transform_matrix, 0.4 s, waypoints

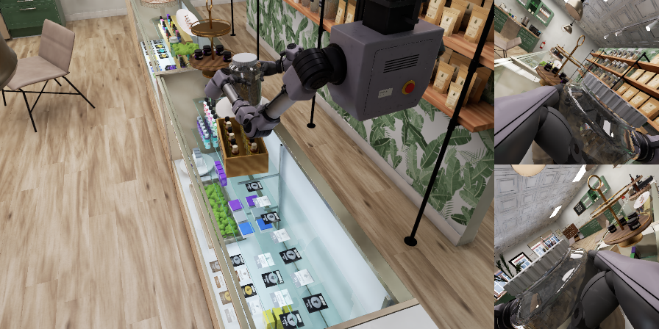R 669 160 1158, -25 93 -27, 96 26 1, 96, tips 15 -37 108, 29 129 109, 5 126 114, -18 122 112, -42 112 97. L 660 192 1157, 8 -96 -26, -100 -8 0, 96, tips 14 38 107, 29 -132 105, 5 -129 110, -18 -126 108, -43 -116 92. Base. Camera -911 843 1969, 73 -31 -62, -40 -92 -2
right matrix: -0.077 0.964 -0.253 0.669 0.255 0.264 0.930 0.160 0.964 0.007 -0.266 1.158; gripper: 0.096; thumb: 0.015 -0.037 0.108; index: 0.029 0.129 0.109; middle: 0.005 0.126 0.114; ring: -0.018 0.122 0.112; little: -0.042 0.112 0.097
left matrix: 0.017 -0.997 0.080 0.660 -0.258 -0.082 -0.963 0.192 0.966 -0.004 -0.259 1.157; gripper: 0.096; thumb: 0.014 0.038 0.107; index: 0.029 -0.132 0.105; middle: 0.005 -0.129 0.110; ring: -0.018 -0.126 0.108; little: -0.043 -0.116 0.092
base: 0.000 0.000 0.000

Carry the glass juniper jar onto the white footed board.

right matrix: -0.070 0.962 -0.265 0.668 0.253 0.274 0.928 0.151 0.965 -0.002 -0.262 1.157; index: 0.029 0.128 0.109; middle: 0.005 0.125 0.114; ring: -0.018 0.122 0.111
left matrix: 0.021 -0.997 0.071 0.659 -0.258 -0.074 -0.963 0.204 0.966 0.002 -0.259 1.156; thumb: 0.014 0.037 0.107; index: 0.029 -0.131 0.105; ring: -0.018 -0.126 0.109
